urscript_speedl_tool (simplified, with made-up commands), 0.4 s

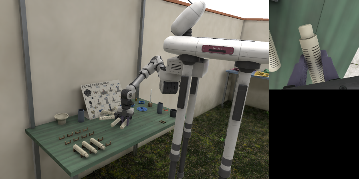R -28 660 1371, 0 100 0, 96 0 -27, 26. Base. Camera 744, 2 28 96, 100 -6 0

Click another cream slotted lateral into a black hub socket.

speedl(in_tool([0.113, 0.049, -0.012, 0.02, 0.01, -1.30]), a=5)
rq_move(218)
set_base([0.000, 0.000, 0.000])
